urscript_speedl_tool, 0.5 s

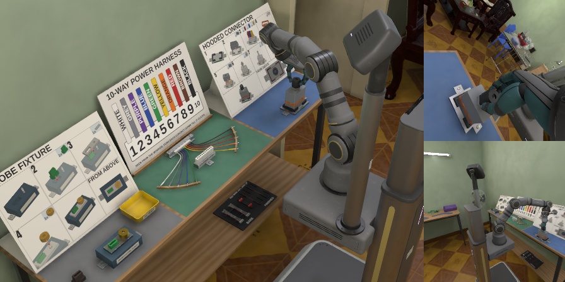R 287 1254 1847, 0 100 1, 95 0 -31, 27, tips 13 19 105, 19 58 105, 3 58 105. Base. Camera 1372, -1 64 77, 100 2 0

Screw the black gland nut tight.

speedl(in_tool([0.000, 0.000, 0.000, 0.00, 0.00, -0.03]), a=5)
rq_move(214)
set_thumb([-0.005, -0.023, 0.005])
set_index([0.002, 0.013, 0.002])
set_middle([-0.001, 0.008, 0.002])
set_base([0.000, 0.000, 0.000])
